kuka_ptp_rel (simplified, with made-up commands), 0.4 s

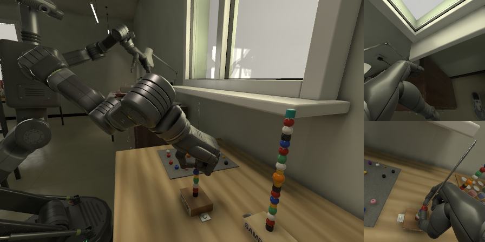R joints 44 47 83 63 5 -101 -44, 272 -768 101, 19 26 -95, 81 -59 0, 3, tips 17 33 107, 19 58 108, 6 44 66, -10 41 59, -22 40 53. L joints 116 3 -80 82 73 -96 77, 496 -86 363, 0 0 -100, -100 0 0, 96, tips 15 12 123, 21 -106 124, 4 -106 125, -13 -107 122, -28 -104 102. Torso joints 243. Camera -2 -1010 315, 65 72 -25, 74 -67 2

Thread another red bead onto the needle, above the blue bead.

R: PTP_REL {A1 -3.08, A2 2.09, A3 3.83, A4 -0.09, A5 0.82, A6 -2.23, A7 -2.42}
R: GRIP(6.1)
R: SET_thumb({thumb_x -0.1, thumb_y -4.2, thumb_z 1.3})
R: SET_index({index_x -0.7, index_y 5.5, index_z 1.6})
L: PTP_REL {A1 0.02, A2 0.00, A3 0.01, A4 0.05, A5 0.01, A6 -0.03, A7 0.04}
